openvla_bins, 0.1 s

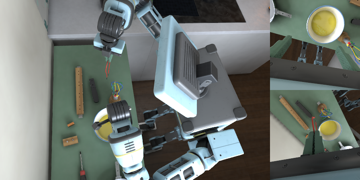R -114 -137 821, -15 40 91, 96 29 4, 2. L -88 157 851, -14 39 91, -22 -91 36, 110. Base. Camera 1987, 14 -40 -91

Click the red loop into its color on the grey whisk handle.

138 133 127 128 129 130 0 128 128 128 128 128 128 255 128 128 128
